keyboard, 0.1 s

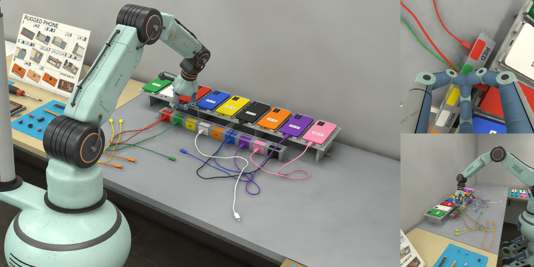R -85 934 1698, -28 94 20, 57 -1 82, 0, tips 0 -7 133, 6 1 133, -7 0 133. Base. Camera 1019, 0 53 85, 100 0 0

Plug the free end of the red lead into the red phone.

> z9
